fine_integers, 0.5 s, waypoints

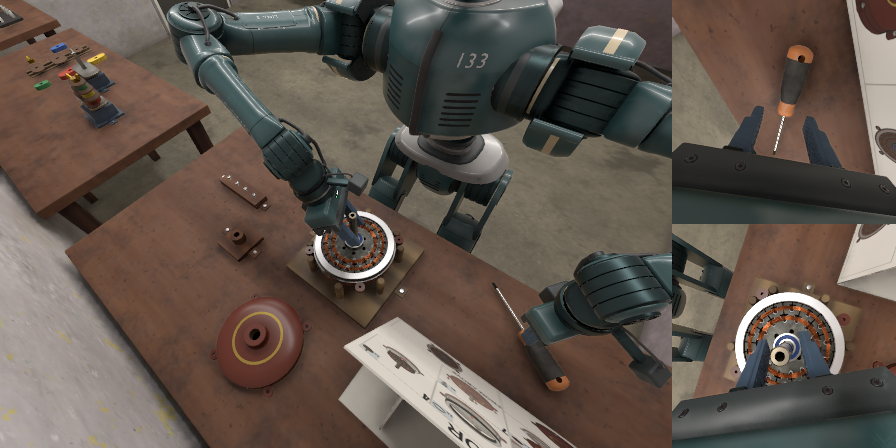R 354 6 122, -22 40 -89, 86 50 1, 37. L 300 363 76, -10 5 -99, 81 -58 -12, 50. Base. Camera 604 220 623, -39 -41 -82, -64 77 -8
35377,625,12240,-13476,-23551,-3431,3739,30027,36251,7630,-27053,-13928,1039,5019,0,0,0

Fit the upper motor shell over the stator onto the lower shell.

38773,132,20848,-14933,-23219,-3073,6396,30002,36251,7606,-27052,-13928,1038,5019,-8,-4,-1
